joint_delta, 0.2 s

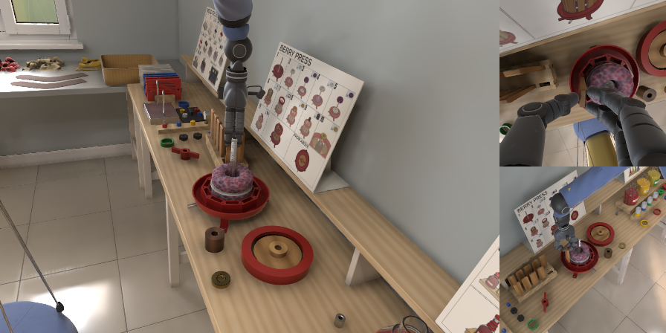R joints 105 27 -128 96 -60 10 -85, 804 -187 980, -1 -3 -100, -48 -88 3, 12, tips 0 -18 176, 15 17 178, -15 17 178. Torso joints 834. Base. Camera 306 -1027 1452, 48 72 -50, 85 -52 8

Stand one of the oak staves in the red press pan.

R497488529487472510615511t500494500i500506500m500506500 B500500500
